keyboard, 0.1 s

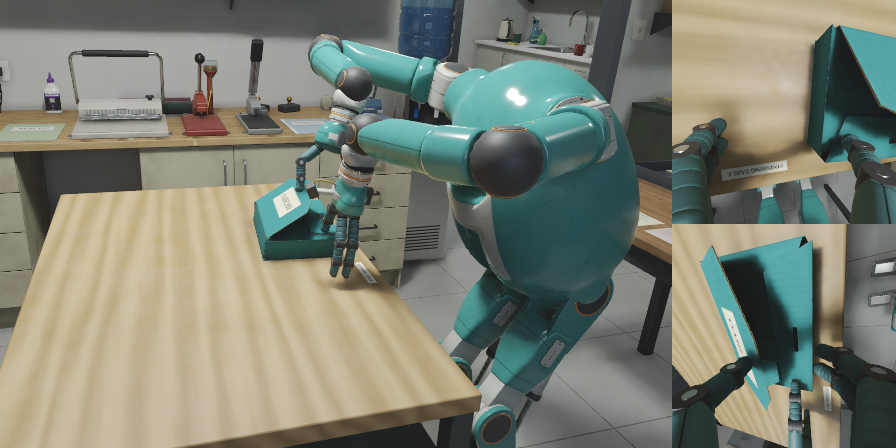R -17 394 1193, -28 92 -26, 94 32 14, 67, tips 0 -43 146, 12 41 146, -12 41 147. L 14 450 1034, -21 96 16, -21 -20 96, 126, tips 0 73 145, 12 -70 147, -12 -71 147. Base. Camera 1335, 2 36 93, 100 -4 0

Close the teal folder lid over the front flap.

R> d4 f9 w1 x1 L> d3 f1 w1 x15
